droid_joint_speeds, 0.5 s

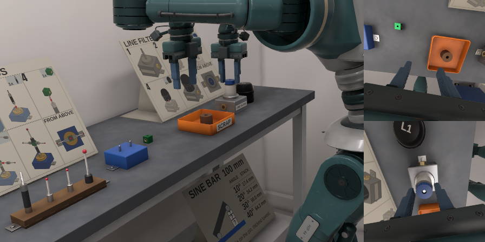R joints 100 21 -111 94 -81 72 -34, 462 -59 109, 1 1 -100, -97 -24 -1, 42. L joints 99 52 -99 117 -86 86 -113, 400 201 160, 0 0 -100, 5 -100 0, 55. Torso joints 433. Base. Camera -503 1033 428, 71 -64 -30, -68 -73 -8

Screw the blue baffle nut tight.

[-0.05, 0.02, 0.08, 0.00, -0.05, 0.07, -2.07, 0.62, 0.01, 0.00, 0.00, 0.00, 0.01, 0.01, 0.00, 0.50, -0.003, 0.000, 0.000, 0.000]
